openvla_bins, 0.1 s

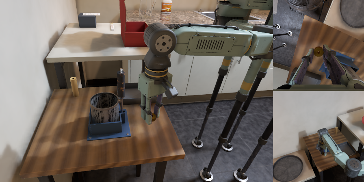R 49 76 577, -3 83 55, -85 27 -45, 28. Base. Camera 479, 3 -83 -55

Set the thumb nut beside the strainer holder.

128 137 134 127 158 148 48 128 128 128
